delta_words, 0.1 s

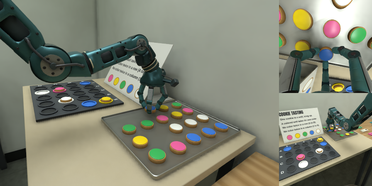R 58 264 593, 0 100 0, -95 0 -32, 40, tips 0 -27 152, 25 15 152, -24 14 152. Base. Camera 296, 2 33 94, 100 -5 0

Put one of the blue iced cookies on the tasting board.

R up 15 close 15t500507498i491495496m509495497 B500500500
